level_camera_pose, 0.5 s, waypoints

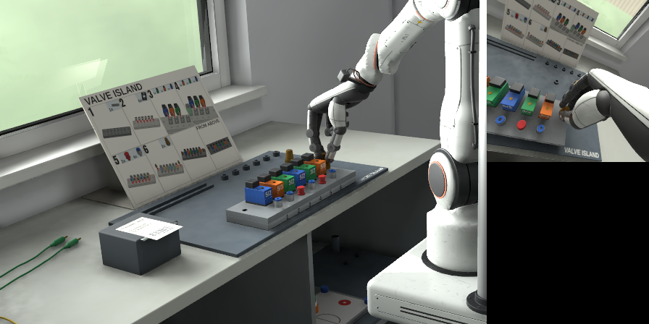R 157 578 1922, -16 98 -12, -65 -1 76, 7, tips 21 49 177, 34 75 177, 8 81 178, -14 59 81, -31 58 73. Base. Camera 656, -2 29 96, 100 8 0
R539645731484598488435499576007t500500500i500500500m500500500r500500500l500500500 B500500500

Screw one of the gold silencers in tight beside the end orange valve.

R539645731486598489467506594000t501515496i499495498m500492497r499503498l501500500
